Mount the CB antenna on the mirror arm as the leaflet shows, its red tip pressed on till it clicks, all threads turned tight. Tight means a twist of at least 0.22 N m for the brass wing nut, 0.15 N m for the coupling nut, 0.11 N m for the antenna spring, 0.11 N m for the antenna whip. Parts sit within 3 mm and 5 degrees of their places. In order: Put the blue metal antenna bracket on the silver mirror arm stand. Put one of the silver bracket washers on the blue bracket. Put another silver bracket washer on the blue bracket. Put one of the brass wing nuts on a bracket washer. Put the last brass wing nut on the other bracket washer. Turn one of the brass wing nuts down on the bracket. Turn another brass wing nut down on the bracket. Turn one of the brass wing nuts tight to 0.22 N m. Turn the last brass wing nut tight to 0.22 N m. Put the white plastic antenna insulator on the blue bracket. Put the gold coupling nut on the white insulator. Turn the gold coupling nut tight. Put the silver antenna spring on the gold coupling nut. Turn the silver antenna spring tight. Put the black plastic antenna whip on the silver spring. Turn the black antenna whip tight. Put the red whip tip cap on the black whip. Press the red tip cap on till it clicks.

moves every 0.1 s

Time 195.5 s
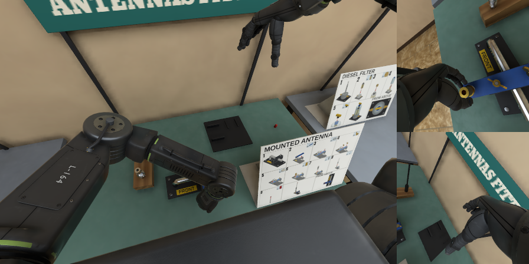C555 R536548339499600500438500578081t513490603i518589604m503590605r489590602l476588586e612527285 L511648281534591524575458551030t512483604i520440605m505440605r492466552l482466548e449574296 E486555

L501500497501465500500r500500502l500500501
L503500496501444500500l500500501
L503500496500432499500r500500502l500500501e487527489
L504500497500427499500r500500502l500500501e485530487
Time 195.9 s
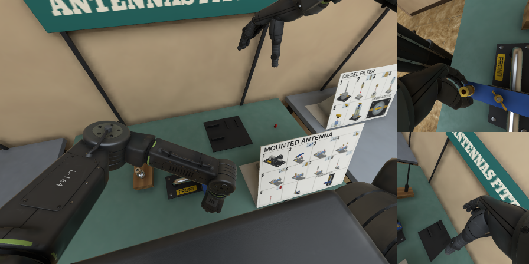C555 R536548339499600500438500578081t513490603i518589604m503590605r489590602l476588586e612527285 L512648281515591540533457584029t512482605i520440606m506440605r492466554l482466549e446579294 E486555

L504500497500426499500l501501502e484529486
L504499499500425500500
L504499500500425500500e487512492
L504499501500425499500e490495501
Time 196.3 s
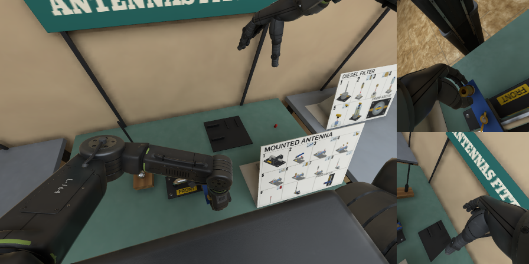C555 R536548339499600500437500578081t513490603i518589604m503590605r489590602l476588586e613527285 L512649281480591537459457581029t512482605i520440606m506440605r492466555l482467550e442588290 E486555

L503500502500425499500e491485507
L503500503500425499500
L502499504500425499500e489499499
L501499503500425499500e490502497
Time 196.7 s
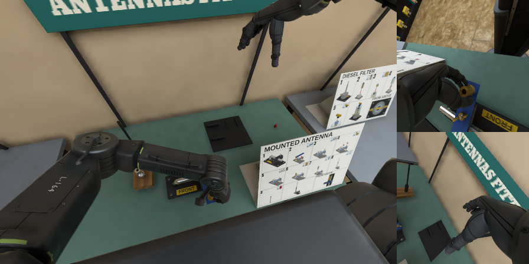C555 R536548339499600500438500578081t513490603i518589604m503590605r489590602l476588586e612527285 L513648282459590510412457522029t512482605i520440606m506440605r492466555l482467550e439585291 E486555

L499499503500425499500e492497500
L498500503501426499500e496490504
L497500504501425499500e501481509
L497500504501425500500e506478511
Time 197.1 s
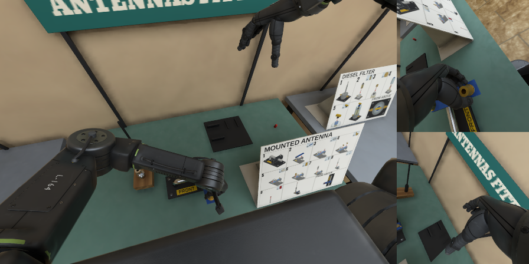C555 R536548339499600500438500578081t513490603i518589604m503590605r489590602l476588586e613527285 L512649282465591476425458449029t512482605i520440606m506440605r492466555l482467550e437583292 E486555

L496499503500425499500e508480510
L495499502500425499500e508490505
L494499501500425499500e508495503
L494499499500425500500e514488506
